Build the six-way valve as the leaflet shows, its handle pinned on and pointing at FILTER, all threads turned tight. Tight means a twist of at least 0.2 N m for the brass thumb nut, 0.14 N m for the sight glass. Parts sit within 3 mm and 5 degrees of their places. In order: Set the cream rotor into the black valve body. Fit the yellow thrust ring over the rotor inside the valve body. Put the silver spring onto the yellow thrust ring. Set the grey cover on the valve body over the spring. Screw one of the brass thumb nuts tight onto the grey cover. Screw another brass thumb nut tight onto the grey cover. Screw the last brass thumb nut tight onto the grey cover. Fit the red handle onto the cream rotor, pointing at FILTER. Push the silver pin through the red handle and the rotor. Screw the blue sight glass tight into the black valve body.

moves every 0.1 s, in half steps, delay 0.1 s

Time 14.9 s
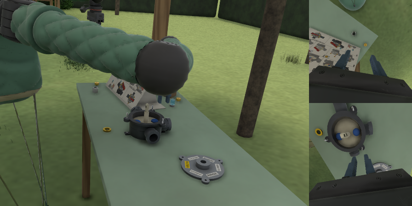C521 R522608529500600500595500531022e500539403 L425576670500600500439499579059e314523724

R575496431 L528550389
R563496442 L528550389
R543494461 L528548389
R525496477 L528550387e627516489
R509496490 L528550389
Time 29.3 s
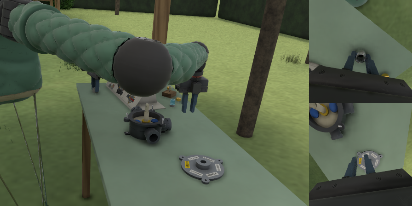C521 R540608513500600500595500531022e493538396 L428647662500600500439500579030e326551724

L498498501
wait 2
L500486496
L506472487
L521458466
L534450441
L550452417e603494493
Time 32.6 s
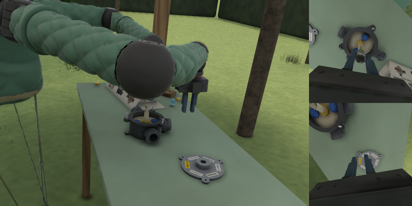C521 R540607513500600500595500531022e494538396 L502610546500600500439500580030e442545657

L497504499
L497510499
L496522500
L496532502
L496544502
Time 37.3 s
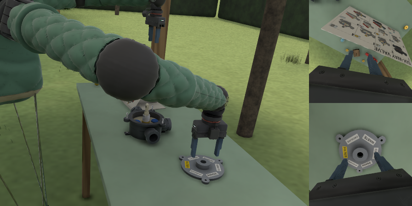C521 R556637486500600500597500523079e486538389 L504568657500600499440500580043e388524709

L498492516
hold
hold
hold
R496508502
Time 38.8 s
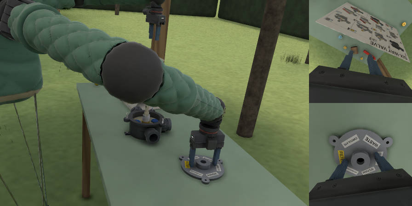C521 R555647486500600500598500522076e488539391 L505567660500600500440500580043e388523709

R497496499500500500460
R496496502500500500460
R496496502500500500490
R498496501500500500490
R497496499500500500490
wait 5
R496482502500502500500
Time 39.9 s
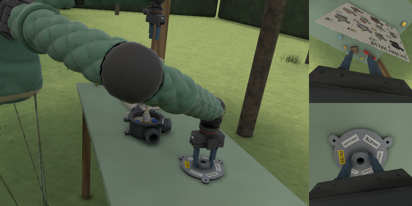C521 R555647485500600500598500522050e488539391 L505567660500600500440500580043e388523709

R495464504500508500500
R487432512500522500500
R476408521500536500500
R456400535500548500500
R440410550500556500500
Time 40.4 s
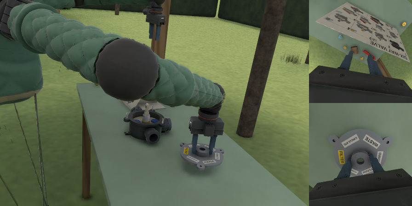C521 R551631490500600500600500498050e484536388 L505567660500600500440500580043e387523710

R427428564500558500500
R418444574500558500500
R413454578500560500500
R411458579500558500500
R410460577500558500500
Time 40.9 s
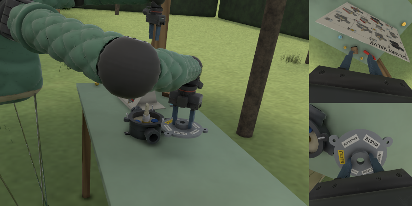C521 R530617508500600499585499447050e488537391 L505567660500600500440500580043e388523709

R412462577500556500500e548510543 Le511504491
R418466570501552502500
R425470565501548502500
R445482546500534500500
R473496524500516500500
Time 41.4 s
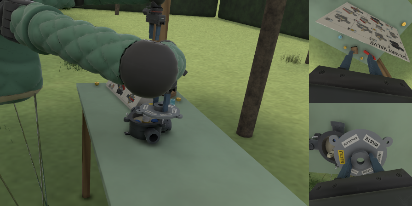C521 R512610524500600500557500418050e497539400 L505567660500600500440500580043e388523709

R487496510500506500500
R494496502500502500500
hold
hold
R493496514
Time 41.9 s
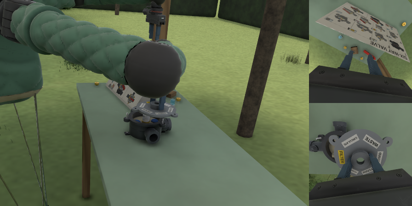C521 R511610525500600500554500416050e498539401 L505567660500600500440500580043e388523709

R486496529
R476498548
R472500563
R468502571
R470504568
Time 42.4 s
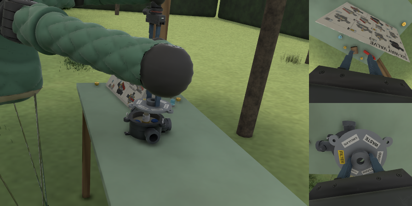C521 R506611538500600499554499416050e508542413 L505567660500600500440500580043e388523709

R474514554
R481526534e528514543
R489534515e517508526
R493536505e510512520
R498534501
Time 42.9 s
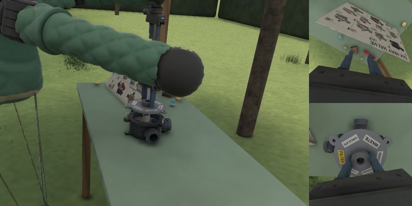C521 R502619546500600500554500416050e514546422 L505567660500600500440500580043e388523709

R498528501
R498522501
R497520499
R496518500
R496516502
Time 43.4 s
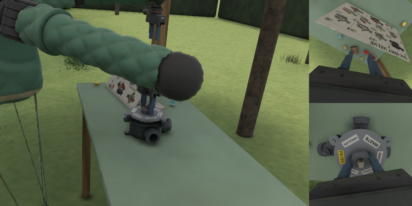C521 R502626546500600499554500416050e514548423 L505567660500600500440500580043e388523709

R498512501
R498506501
hold
hold
R497496499
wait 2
R496496502500502500500
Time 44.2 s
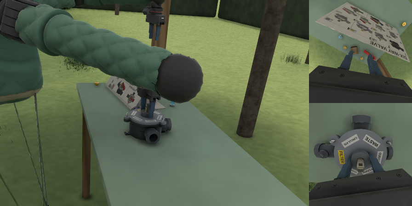C521 R502628547500600500554500416050e514549423 L505567660500600500440500580043e388523709

R496498502500502500515
R498498501500500500500
R497498499
hold
hold
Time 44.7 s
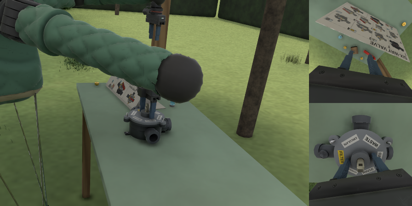C521 R502629547500600500554500416065e514549423 L505567660500600500440500580043e388523709

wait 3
R498478501
R500458504500496500487
R512436519500488500500
R528430538500480500500
R550450564500470500500e538488567
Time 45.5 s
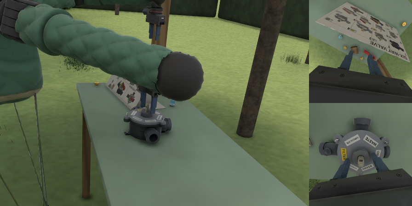C521 R504619549500600500559500419052e516547426 L504567660500600500440500580043e388523709

R565480586500462500500
R573504595500460500500
R577516598499460498500
R573518600501460497500e539514607
R567518602502460499500e536512615
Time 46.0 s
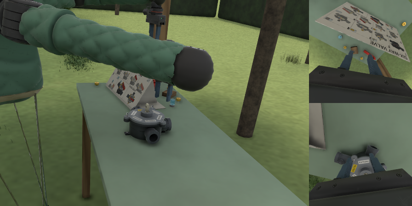C521 R522618572499600499582500443052e526548449 L505567660500600500440500580043e388523709

R563518606502460499500
R556520607501462497500
R550522613501460497500
R544522620501460497500
R534520622501460497500e511518634
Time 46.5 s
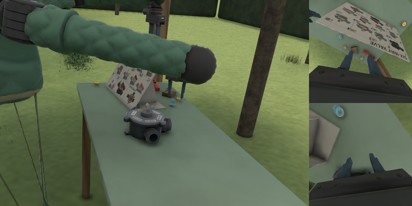C521 R538624600499600499597501476052e532552478 L505567660500600500440500580043e388523709

R525520621501460497500e505514634
R519520626502460499500
R514520626502460499500
R512520625501460497500
R511522623501460497500
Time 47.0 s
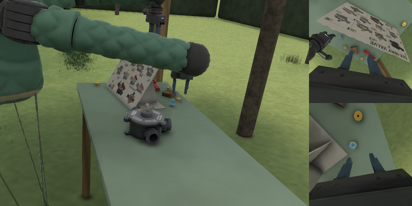C521 R545630632499600500599501511052e532554511 L505567660500600500440500580043e388523709

R508528609501464497500
R506532584502470499500
R502532553502478499500
R501526523502488499500
R500514504
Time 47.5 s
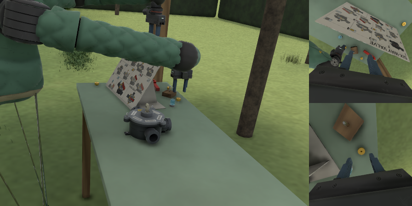C521 R547637655499600500593501538052e527559531 L504567660500600500440500580043e388523709

hold
R499498498499500498500
hold
R498500501
R499510498
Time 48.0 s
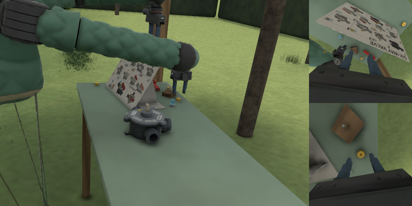C521 R547639655500600500592500539052e527559532 L504567660500600500440500580043e388523709

R499522498
R500534496
R501538497
R499532498
R497522499
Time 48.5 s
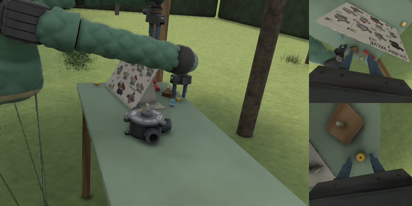C521 R547647655500600499592500538052e525563533 L504567660500600500440500580043e388523709

hold
R497500499
hold
R497496499500498500460
R499496498500498500460
